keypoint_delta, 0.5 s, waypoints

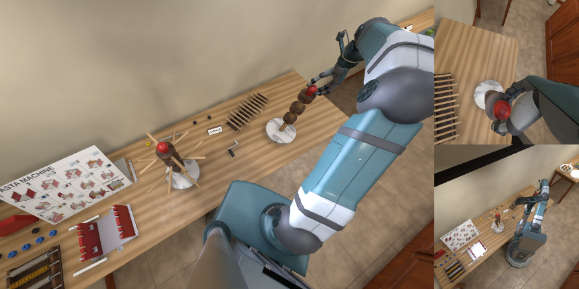R 436 499 518, -60 80 6, 79 60 -8, 50, tips 15 14 125, 24 79 125, 7 79 125. Base. Camera 1737, 0 90 43, 100 0 0

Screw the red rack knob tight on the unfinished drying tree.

R468500569579497316538503423t500500500i500500500m500500500 B500500500
